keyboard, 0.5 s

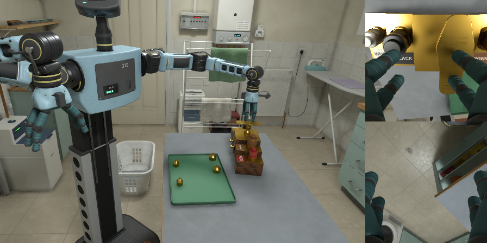R -313 314 594, 0 100 0, 61 0 80, 112, tips 19 -66 131, 19 66 131, -19 66 131, -19 -66 131. L 356 498 1210, 0 100 0, -11 0 -99, 61, tips 19 38 131, 19 -38 131, -19 -38 131, -19 38 131. Base. Camera 707, 1 41 91, 100 -4 0

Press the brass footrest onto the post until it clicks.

L> f7 x1
